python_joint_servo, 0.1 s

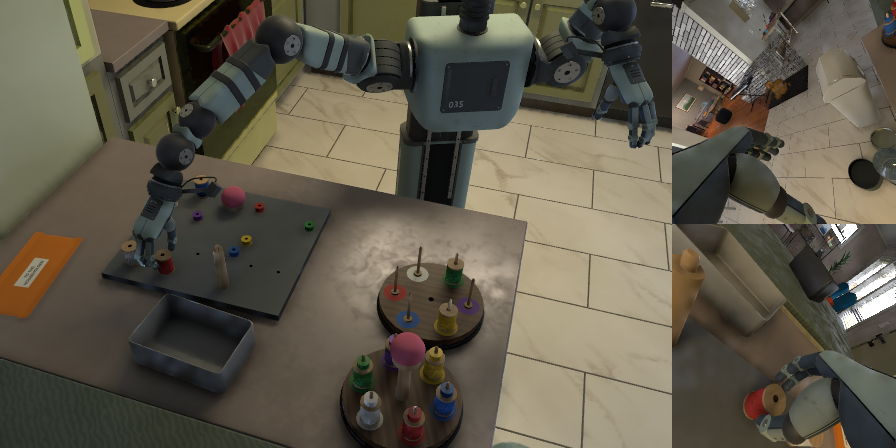R joints 141 44 -36 67 -8 -22 -15, 469 -683 58, -1 0 -100, 81 -59 -1, 40, tips 13 13 104, 20 66 105, 5 66 105, -8 34 55. L joints 169 23 49 111 67 -28 2, 447 167 280, 0 0 -100, -96 -29 0, 81, tips 13 10 103, 18 -89 104, 3 -89 105, -11 -90 102. Torso joints 717. Base. Camera 1383 -436 910, -75 7 -66, 9 100 0
right.servo_j([2.466, 0.776, -0.629, 1.161, -0.142, -0.387, -0.257])
right.gripper.move(0.040)
right.move_thumb(0.013, 0.013, 0.104)
right.move_index(0.020, 0.066, 0.105)
right.move_middle(0.005, 0.066, 0.105)
right.move_ring(-0.008, 0.034, 0.055)
left.servo_j([2.956, 0.393, 0.850, 1.942, 1.165, -0.483, 0.027])
left.gripper.move(0.081)
left.move_thumb(0.013, 0.010, 0.103)
left.move_index(0.018, -0.089, 0.104)
left.move_middle(0.003, -0.089, 0.105)
left.move_ring(-0.011, -0.090, 0.102)
torso.move(0.717)
base.move(0.000, 0.000, 0.000)

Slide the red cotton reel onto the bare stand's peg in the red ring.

right.servo_j([2.457, 0.781, -0.624, 1.163, -0.144, -0.377, -0.257])
right.gripper.move(0.037)
right.move_thumb(0.013, 0.017, 0.104)
right.move_index(0.020, 0.064, 0.105)
right.move_middle(0.005, 0.064, 0.105)
left.servo_j([2.957, 0.395, 0.850, 1.944, 1.166, -0.482, 0.027])
